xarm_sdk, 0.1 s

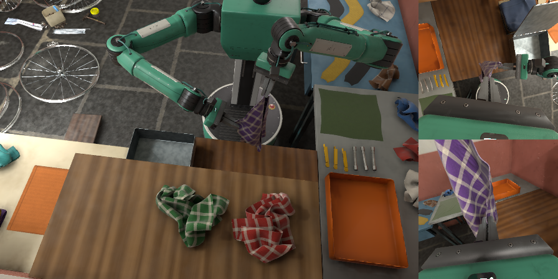R 569 -47 294, 18 90 -39, 98 -20 0, 2. L 556 32 499, 24 -11 -96, -36 -93 2, 2. Base. Camera 1162 -68 1277, -46 -7 -88, -13 99 -1
right.set_servo_cartesian([569.1, -47.3, 293.7, -179.8, -66.8, 78.2])
right.set_gripper_position(15)
left.set_servo_cartesian([556.3, 32.3, 498.6, 179.0, -15.3, -20.7])
left.set_gripper_position(15)
base.move(0.0, 0.0, 0.0)

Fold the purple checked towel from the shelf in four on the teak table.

right.set_servo_cartesian([560.8, -58.5, 299.7, -180.0, -61.6, 79.9])
right.set_gripper_position(0)
left.set_servo_cartesian([548.4, 41.9, 494.4, 179.0, -16.7, -28.7])
left.set_gripper_position(23)
base.move(-0.1, 0.0, 0.0)
